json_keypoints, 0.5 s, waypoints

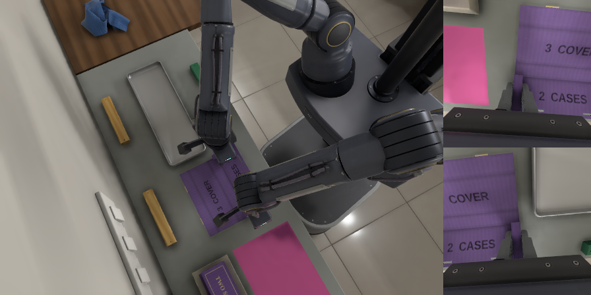R 455 -147 35, -9 1 -100, -21 -98 1, 15. L 491 31 35, -9 3 -100, -20 -98 -1, 15. Base. Camera 678 135 1021, -22 -28 -93, -78 62 0
{"right": {"points": [465.5, -148.5, 154.3, 458.9, -130.0, 34.6, 451.6, -164.6, 34.9]}, "left": {"points": [501.9, 27.3, 154.4, 487.6, 13.3, 34.8, 494.7, 47.9, 35.1]}, "base": [0.0, 0.0, 0.000]}

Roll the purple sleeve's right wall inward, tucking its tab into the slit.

{"right": {"points": [469.3, -150.0, 152.0, 458.1, -132.3, 32.8, 451.5, -163.1, 33.0]}, "left": {"points": [504.7, 26.6, 153.7, 488.0, 14.6, 34.5, 494.3, 45.7, 34.7]}, "base": [0.0, 0.1, 0.000]}
